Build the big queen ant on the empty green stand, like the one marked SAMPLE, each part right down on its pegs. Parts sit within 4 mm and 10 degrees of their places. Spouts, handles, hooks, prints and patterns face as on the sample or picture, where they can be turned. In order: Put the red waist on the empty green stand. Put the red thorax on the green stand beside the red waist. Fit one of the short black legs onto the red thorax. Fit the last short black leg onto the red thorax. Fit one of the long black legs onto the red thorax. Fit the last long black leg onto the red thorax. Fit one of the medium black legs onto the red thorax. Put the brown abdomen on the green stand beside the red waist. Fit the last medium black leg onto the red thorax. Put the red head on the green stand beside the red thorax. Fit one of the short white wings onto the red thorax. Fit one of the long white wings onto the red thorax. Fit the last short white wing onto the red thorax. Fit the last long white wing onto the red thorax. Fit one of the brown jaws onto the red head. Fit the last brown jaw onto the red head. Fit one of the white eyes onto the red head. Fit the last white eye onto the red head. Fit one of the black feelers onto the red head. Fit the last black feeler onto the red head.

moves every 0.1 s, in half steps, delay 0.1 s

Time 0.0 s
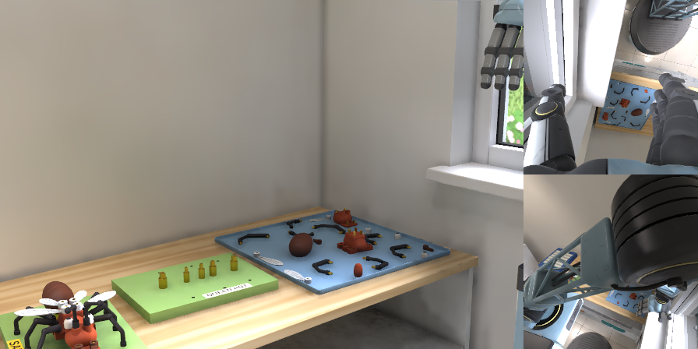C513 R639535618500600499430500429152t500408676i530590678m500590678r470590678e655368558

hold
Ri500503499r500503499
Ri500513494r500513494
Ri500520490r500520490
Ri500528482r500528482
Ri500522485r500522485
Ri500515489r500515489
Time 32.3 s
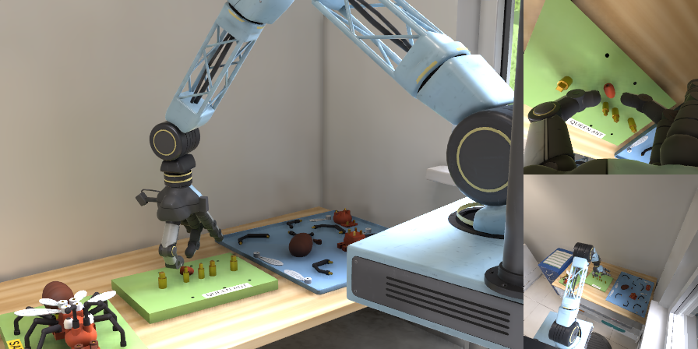C513 R456632604502600505535495594031t500472658i530624657m500526660r470623658e519474562

R499534498
R502522499
hold
hold
Rt500501500m500499500
Rt500505500m500495500
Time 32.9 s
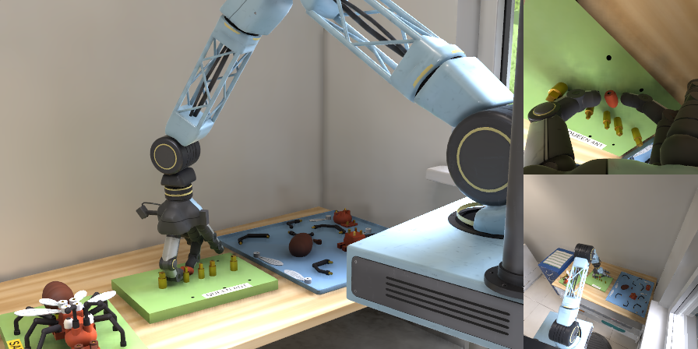C513 R455638603501600505535495594031t500472657i530624657m500526660r470623658e516479563

hold
Rm500495500
Rt500503500m500495500
Rm500495500
R500500500t500503500m500495500
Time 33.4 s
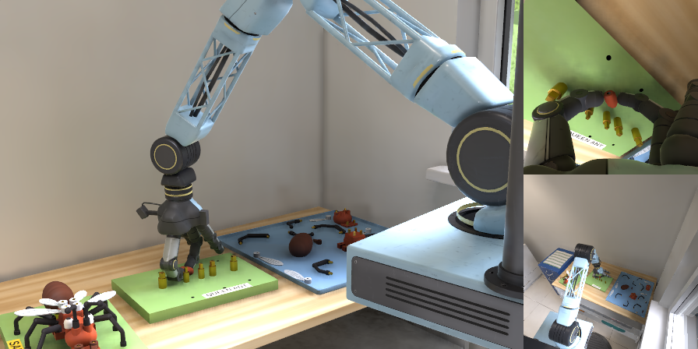C513 R456638604501600505535495594020t500477658i530624657m500520660r470623658e516479563

Rt500499500m500499499
Rt500501499i500496503m500496498r500499501
Rt500502498i500493506m500494496r500494505
Rt500503498i500492506r500490508
Rt500505498i500492506m500493497
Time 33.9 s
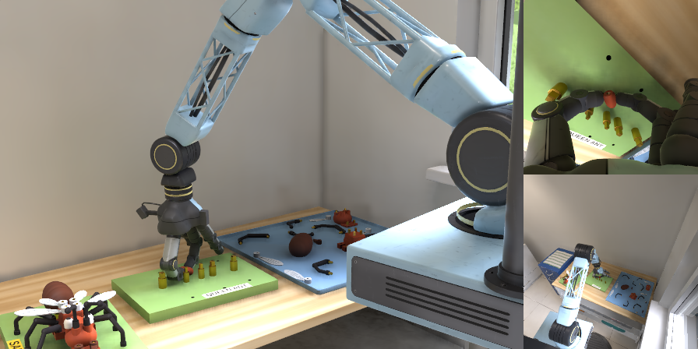C513 R455638604501600505535495594017t500477657i530620661m500518659r470620661e516478563

Ri500492506r500492506
Ri500492505r500492505
Ri500492505r500492505
R500496500t500504499i500492505m500494498r500492505
R500478503498494501500i500492505r500492505
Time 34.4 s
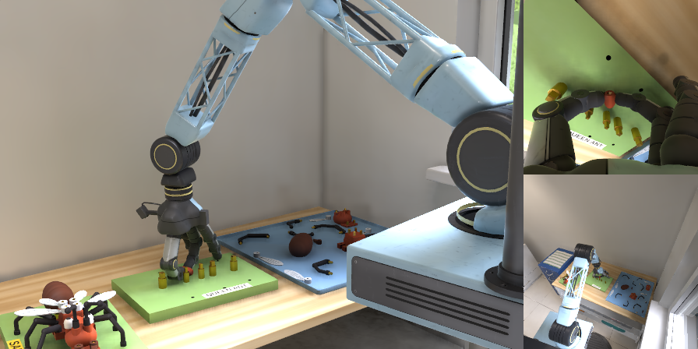C513 R456638604502600505535494594014t500479657i530608669m500516659r470609669e516478563

R500460507498484501500i500492505r500492505
R503462520498460501500t500505498i500491504
R503480528499438498500
R504496535499426498500e545514554
R504502532498422501500
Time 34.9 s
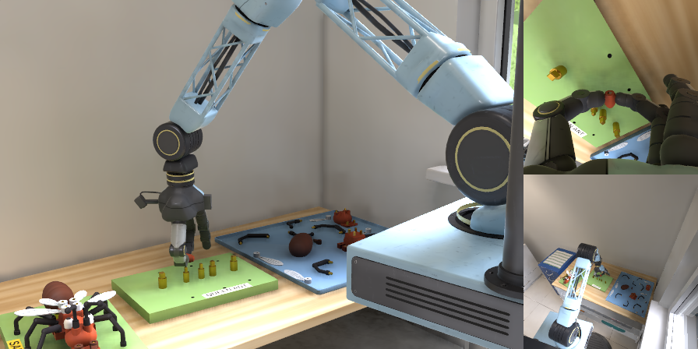C513 R456632608500600505503495600014t500479657i530596675m500516659r470601674e523476566

R506506525498420501500
R506510518498420501500
R506512511500420500500
R508512511500420500500
R507512510501420502500e542528546
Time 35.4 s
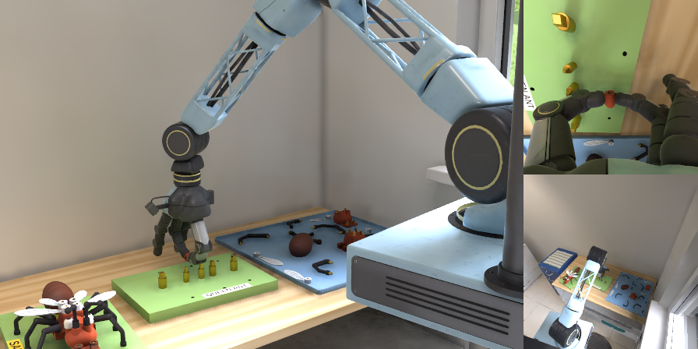C513 R457634613497600503436495577014t500479657i530595675m500516659r470601674e533481579

R506516508500422503500
R506520505498430501500
R506520501500444500500
R503514498500468500500
R502506499500488500500t500503499i500499501m500494498
